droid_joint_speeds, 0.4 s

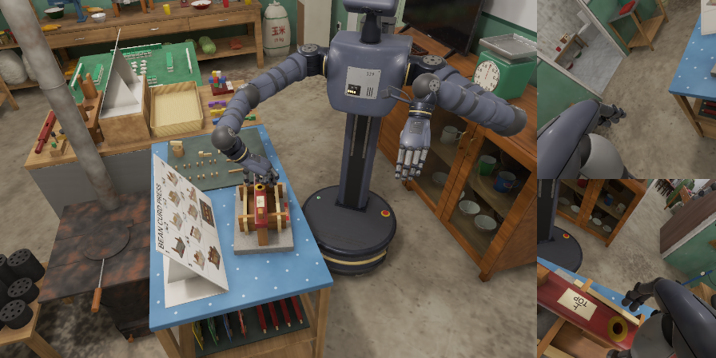R joints 82 29 -70 47 108 -101 -93, 613 -225 177, 1 -5 -100, -41 91 -5, 61, tips 15 9 124, 23 85 126, 7 85 125, -10 40 62, -21 39 56. L joints 81 50 -58 118 63 -98 58, 520 200 297, 0 0 -100, -100 0 0, 96, tips 15 12 123, 21 -106 124, 4 -106 125, -13 -107 122, -28 -104 102. Torso joints 662. Base. Camera 1402 176 957, -68 -32 -65, -38 92 -5

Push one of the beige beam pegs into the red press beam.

[0.01, 0.00, 0.01, 0.01, 0.00, -0.02, 0.01, 0.35, 0.000, 0.000, 0.000, -0.001, 0.003, 0.000, -0.001, -0.006, -0.001, 0.000, 0.000, 0.008, -0.002, -0.001, 0.007, 0.00, 0.00, 0.00, 0.00, 0.00, 0.00, 0.00, 0.00, 0.000, 0.000, 0.000, 0.000, 0.000, 0.000, 0.000, 0.000, 0.000, 0.000, 0.000, 0.000, 0.000, 0.000, 0.000, 0.000, 0.000, 0.000, 0.000]
